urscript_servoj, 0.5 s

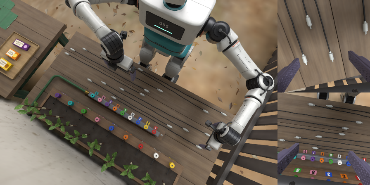R joints 120 23 -94 90 -62 98 -112, 434 -75 316, 0 0 -100, 0 100 0, 128. L joints 63 70 -60 83 -102 94 -86, 461 503 91, 0 4 -100, -99 11 1, 128. Torso joints 335. Base. Camera 632 154 1040, -20 -13 -97, -50 86 -2
servoj([2.0974, 0.3963, -1.6460, 1.5623, -1.0861, 1.7037, -1.9619]) # right
rq_move(0) # right
servoj([1.1072, 1.2256, -1.0517, 1.4530, -1.7738, 1.6405, -1.4968]) # left
rq_move(0) # left
set_torso([0.335])
set_base([0.000, 0.000, 0.0000])

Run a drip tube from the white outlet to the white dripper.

servoj([2.0960, 0.3970, -1.6467, 1.5632, -1.0864, 1.7024, -1.9616]) # right
servoj([1.3917, 1.0319, -1.3961, 1.3364, -1.9426, 1.6711, -1.3254]) # left
set_base([0.000, 0.000, 0.0004])
